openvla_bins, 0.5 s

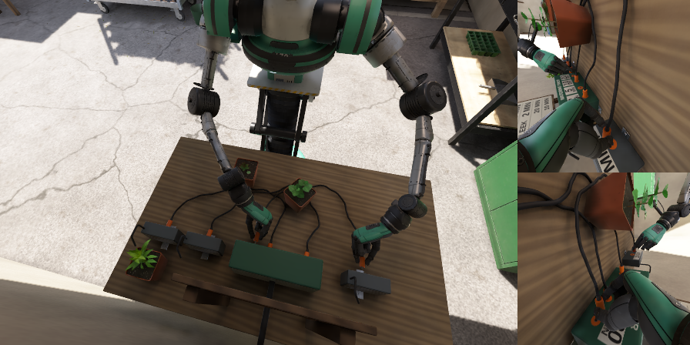R -6 209 782, -15 93 33, 99 13 8, 3, tips 17 34 124, 15 60 126, 6 45 62, -11 43 56, -22 42 51. L 322 271 735, -5 98 17, 94 11 -33, 3, tips 16 -33 124, 16 -59 126, 6 -45 62, -10 -43 56, -22 -42 51. Base. Camera 837, -3 -50 -86

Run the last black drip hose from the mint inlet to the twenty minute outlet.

120 138 131 131 127 125 0 127 127 128 128 128 128 128 128 128 128 128 128 128 128 128 132 138 132 130 129 130 0 127 128 128 128 128 128 128 128 128 128 128 128 128 128 128 128 128 128
